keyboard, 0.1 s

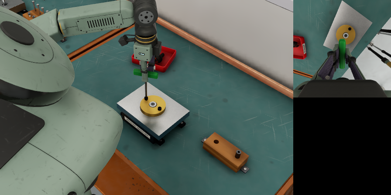R -7 804 881, 0 100 -1, -28 -1 -96, 14. Base. Camera 1006, 0 72 69, 100 1 0

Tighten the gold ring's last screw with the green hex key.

> f2 x14
